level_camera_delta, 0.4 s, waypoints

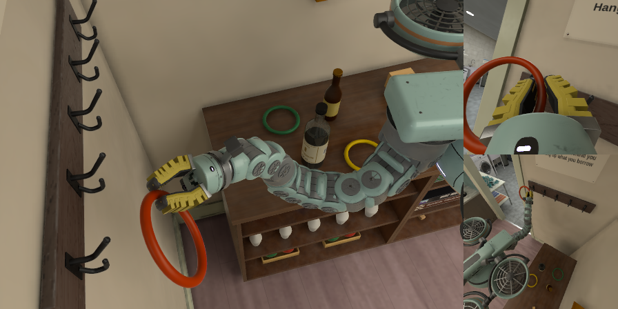R -142 509 295, -70 -41 -59, -42 -44 80, 11. Camera 1262, -5 81 58, 100 7 0

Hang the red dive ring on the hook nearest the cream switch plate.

R435495487502502502494
